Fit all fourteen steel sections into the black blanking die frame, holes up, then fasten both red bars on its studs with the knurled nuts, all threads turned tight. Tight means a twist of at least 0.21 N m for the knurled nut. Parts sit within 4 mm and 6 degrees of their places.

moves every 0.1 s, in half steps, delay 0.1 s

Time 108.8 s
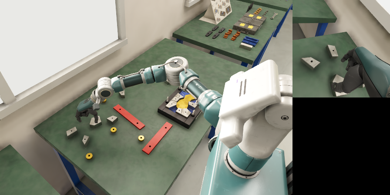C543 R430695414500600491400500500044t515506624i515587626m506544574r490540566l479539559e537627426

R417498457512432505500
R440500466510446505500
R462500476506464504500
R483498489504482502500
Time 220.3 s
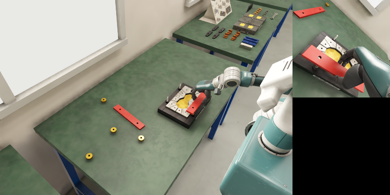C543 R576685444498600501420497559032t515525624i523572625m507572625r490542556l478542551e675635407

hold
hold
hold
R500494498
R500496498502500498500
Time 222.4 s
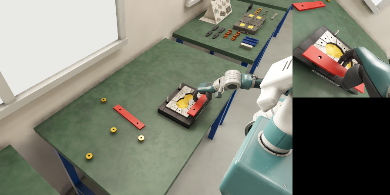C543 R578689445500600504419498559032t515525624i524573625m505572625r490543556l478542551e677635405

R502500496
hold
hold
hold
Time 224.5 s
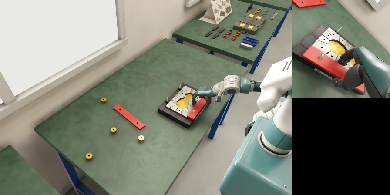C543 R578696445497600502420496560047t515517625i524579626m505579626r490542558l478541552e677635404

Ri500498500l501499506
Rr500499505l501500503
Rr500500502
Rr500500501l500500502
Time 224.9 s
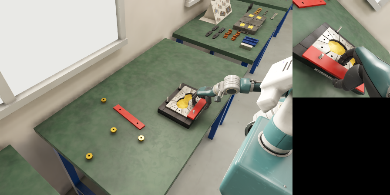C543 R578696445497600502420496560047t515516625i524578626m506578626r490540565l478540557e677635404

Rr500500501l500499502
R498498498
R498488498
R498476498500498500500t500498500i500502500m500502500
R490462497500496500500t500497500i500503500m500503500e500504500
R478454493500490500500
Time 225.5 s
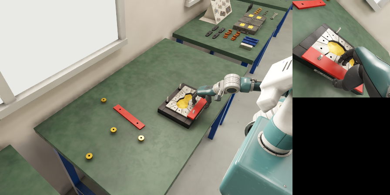C543 R578694445497600502420496560047t515515625i524578626m506578626r490540566l478539559e677635404

R451460493500480500500
R431474492500472500500
R411488492500464500500
R401496490500458500500
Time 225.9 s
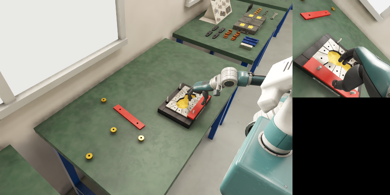C543 R570686444497600502413496549052t515513625i524580626m506581626r490540566l478539559e672633411

R395500489500456500500
R395500487500456500500
R397498486500456500500
R397498486500456500500e395458555
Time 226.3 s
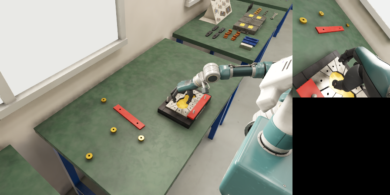C543 R548686442497600501402497520052t515513625i524580626m506581626r490540566l478539559e654624428

R397498486500458500500e393462547
R397496488500458502500
R399500486500456500500
R399500488500456500500
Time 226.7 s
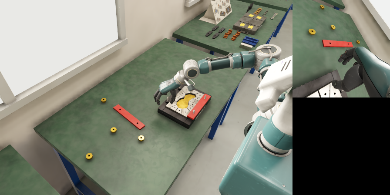C543 R527686440498600500401498489052t515513625i524580626m506581626r490540566l478539559e630617439

R397502486500456502500
R397508486500456502500
R399522486502456502500
R401536486502456502500e371540488
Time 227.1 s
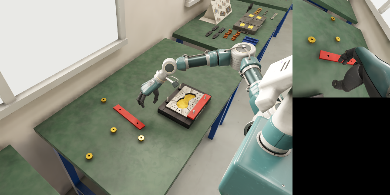C543 R506687438498600499409498459052t515513625i524580626m506581626r490540566l478539559e606619442

R409546486500460500500
R419548487500464500500
R441538490500474502500
R464524494502484502500
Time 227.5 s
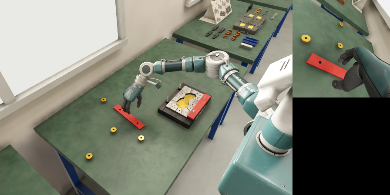C543 R486695435499600498425498434052t515513625i524580626m506581626r490540566l478539559e580628437

R486508497
hold
hold
hold
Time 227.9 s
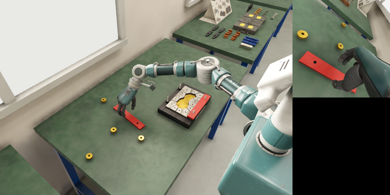C543 R481699435498600498430497429052t515513625i524580626m506581626r490540566l478539559e573632434

R502508498500500500500
R504518500
R504530498
R502536498
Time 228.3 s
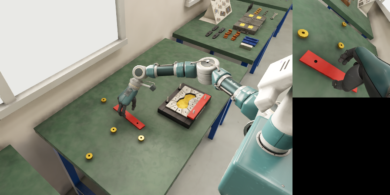C543 R482701435498600498430497429052t515513625i524580626m506581626r490540566l478539559e573633434

R502534496
R502524496
R502510498
hold
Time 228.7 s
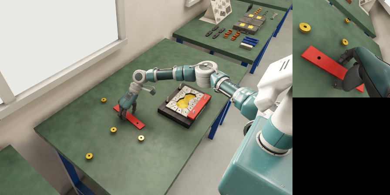C543 R482707435498600498430497429052t515513625i524580626m506581626r490540566l478539559e572637433

R500502498
Rt500504500i500497500m500496500
Rt500506500i500495500m500494500
Ri500495500m500494500
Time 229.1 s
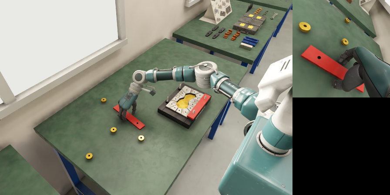C543 R482707435498600499430498429052t516513625i524580626m506580626r490540566l478539559e572637433

R502502496i500494500m500494500
Rt499505500i500494500m500494500
Rt500505499i500494499m500499499
Rt500506499i500500499
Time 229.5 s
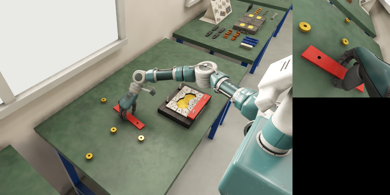C543 R482707435498600499430498429042t515516625i524573626m506573626r490540566l478539559e572637433

Rt500506500i500501500
Rt500505500
Rt500505500
Rt500506500
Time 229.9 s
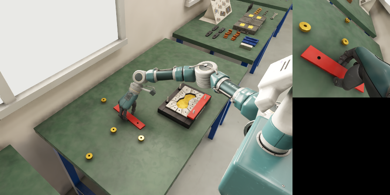C543 R482707435498600499430498429038t515521625i524573626m506574625r490540566l478539559e572637433

Rt500506500
Rt500501500i500498500
Rt501512497i499493499m500494499r500500499l501500499
Rt502524493i499487497m500489497r500500497l501500497
Rt503532489i498483496m500485495
Rr500500497l501500497
Rt503531489i498483495m499485495r500500497
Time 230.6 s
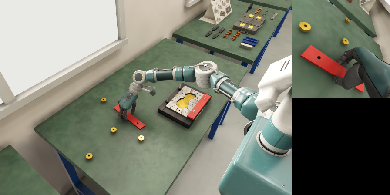C543 R482707435498600499430498429032t515524624i524572626m506572625r490540564l479539557e572637433

Rr500500497l501501498
Rr500500497l500500498
hold
Rm500486495r500501497l500500498
R502494498
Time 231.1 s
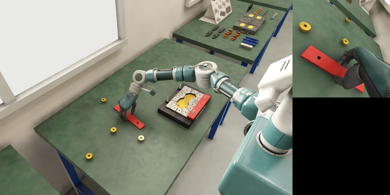C543 R482707435498600499430498429032t515524624i524571625m506571625r490540560l479539554e572637433

R506482500500502500500e506488506
R518460505500512502500r500501499l500501499e531466518
R531434514500522502500e554454527
R552414527500534502500
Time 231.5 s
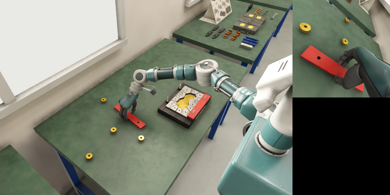C543 R483705436498600499428498431032t515524624i524571625m507572625r490541557l479540552e575634435

R568416534500542500500r499501499l500501499
R579424539500550500500
R583440541500554500500e603448514
R583460543500554500500e600452504
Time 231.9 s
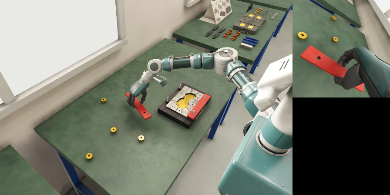C543 R496690443497600499411497454032t515524624i524571625m507571625r490542556l478541551e595622441

R583476541500554500500
R583490541500554498500
R583492543500556498500
R583494543500556500500e583504487
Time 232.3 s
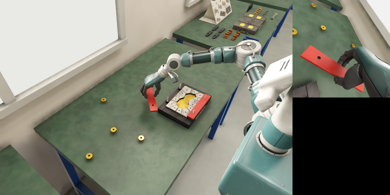C543 R513685453497600500400497492032t515524624i524571625m507571625r490542556l478541551e616614441

R583494541500554500500
R585496541500554500500
R583494541500554500500e569526480
R574496535500550498500
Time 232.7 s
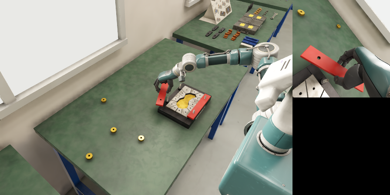C543 R531685462497600501405497530032t515524624i524571625m507571625r490542556l478541551e633616438

R562496530500542498500
R541498519500528500500
R527498512500518500500
R512498503
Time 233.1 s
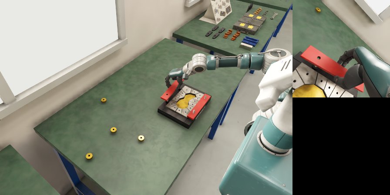C543 R544685469498600501418498557032t515524624i524571625m507571625r490542556l478541551e643620434

hold
hold
hold
hold
R502494496
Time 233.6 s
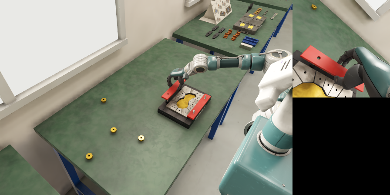C543 R545685470498600501420498560032t515524624i524571625m507571625r490542556l478541551e644620433

R502494494
hold
hold
hold
R500500496506502496500
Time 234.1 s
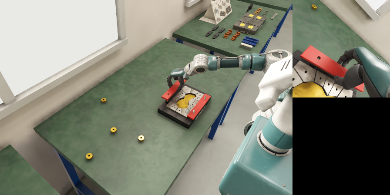C543 R546685470498600501420498560032t515524624i524571625m507571625r490542556l478541551e645620433

R500504494512502493500
R499506492510502493500
R502504494
R502502494
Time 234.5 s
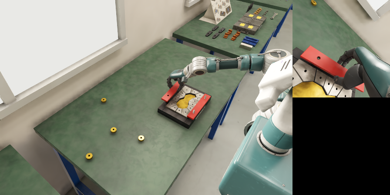C543 R546687469502600506421498561032t515524624i524571625m507571625r490542556l478541551e643620434

hold
R498496496
R496496500
R500496500500500502500
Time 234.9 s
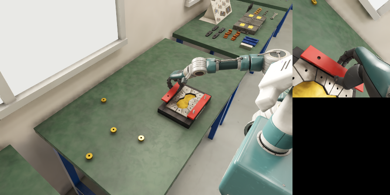C543 R546688469502600506421498561032t515524624i524571625m507571625r490542556l478541551e643620434

R504496498
R506498496496502504500
R504500496494504504500
R500500498494498504500
